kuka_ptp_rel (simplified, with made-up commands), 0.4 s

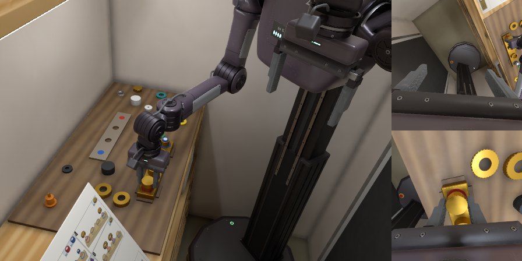R joints 4 -1 -16 86 -3 -89 -21, 456 -109 65, 0 0 -100, 64 -77 0, 38. L joints 166 47 -132 126 -83 48 164, 354 230 532, 0 0 -100, 19 -98 0, 110. Torso joints 935. Base. Camera 786 507 809, -49 -62 -61, -83 54 11

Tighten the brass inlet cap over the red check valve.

R: PTP_REL {A1 0.73, A2 -0.73, A3 -4.11, A4 -1.07, A5 23.14, A6 0.10, A7 29.65}
R: GRIP(27.1)
